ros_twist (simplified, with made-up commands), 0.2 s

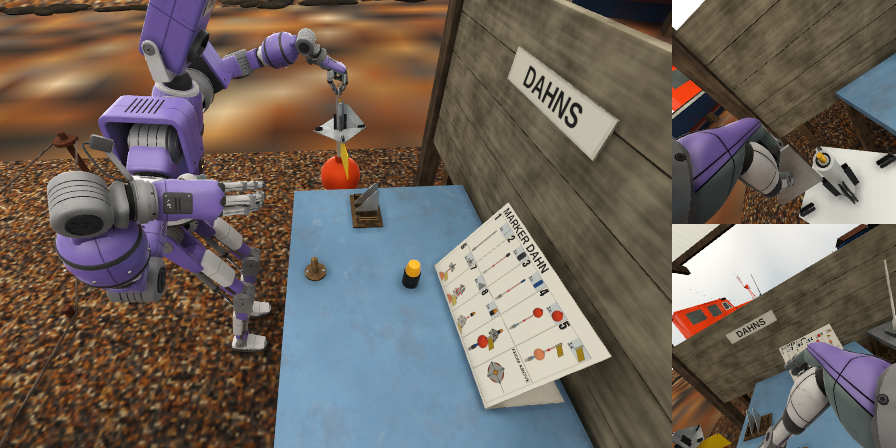R 263 -402 1290, 27 84 -47, 95 -31 0, 96, tips 15 -12 123, 21 106 124, 4 106 125, -13 107 122. L 497 451 1091, 7 4 -100, -99 -10 -8, 0, tips 16 -39 123, 24 -51 125, 7 -52 125, -10 -42 56. Base. Camera 443 -885 1658, 2 71 -71, 100 -4 -2

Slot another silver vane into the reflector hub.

right_twist: {linear: {x: 0.000, y: 0.000, z: 0.000}, angular: {x: 0.00, y: 0.00, z: 0.00}}
right_gripper: {position: 0.096}
right_thumb: {thumb_x: 0.000, thumb_y: 0.000, thumb_z: 0.000}
right_index: {index_x: 0.000, index_y: 0.000, index_z: 0.000}
right_middle: {middle_x: 0.000, middle_y: 0.000, middle_z: 0.000}
right_ring: {ring_x: 0.000, ring_y: 0.000, ring_z: 0.000}
left_twist: {linear: {x: 0.002, y: -0.001, z: -0.024}, angular: {x: 0.00, y: -0.01, z: 0.02}}
left_gripper: {position: 0.000}
left_thumb: {thumb_x: 0.000, thumb_y: 0.000, thumb_z: 0.000}
left_index: {index_x: 0.000, index_y: 0.000, index_z: 0.000}
left_middle: {middle_x: 0.000, middle_y: 0.000, middle_z: 0.000}
left_ring: {ring_x: 0.000, ring_y: 0.000, ring_z: 0.000}
cmd_vel: {linear: {x: 0.000, y: 0.000}, angular: {z: 0.00}}
